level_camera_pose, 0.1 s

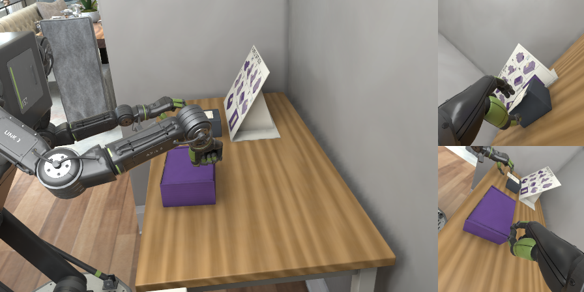R -78 560 951, -1 100 0, 17 0 99, 0, tips 32 78 94, 29 110 121, 6 40 64, -10 38 59, -22 37 55. L -182 614 1492, 67 62 41, -66 75 -5, 45, tips 15 -16 124, 24 -77 126, 6 -76 125, -10 -40 66, -22 -39 59. Base. Camera 701, -3 45 89, 100 6 0
R480640488499600500517500599000t500500500i500500500m500500500r500500500l500500500 L454653623567562541434575495045t500500500i500500500m500500500r500500500l500500500 B500500500

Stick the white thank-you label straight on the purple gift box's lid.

R481640488499600500517501599000t501500500i499500500 L460654627567562541434575495038t500496500i500505500m500505500
